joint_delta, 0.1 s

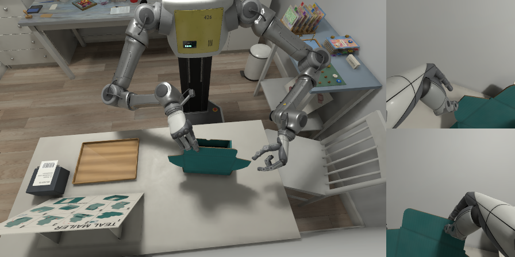R joints 41 38 -46 120 -4 -63 87, 690 -63 281, 56 45 -70, 81 -13 57, 0, tips 17 40 134, 18 57 135, 6 47 79, -11 43 70. L joints 43 60 -59 100 31 -11 114, 731 184 179, 17 -88 -44, -98 -20 1, 16, tips 15 -28 135, 17 -74 136, 7 -47 80, -11 -44 71. Torso joints 729. Base. Camera 963 -89 873, -51 3 -86, 8 100 -1

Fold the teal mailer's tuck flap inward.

R500500500502499498500500t502516494i502485494m500500497r500500497 L500500500500500500500499t501500500i500500500m500501500r500500500 B500500500
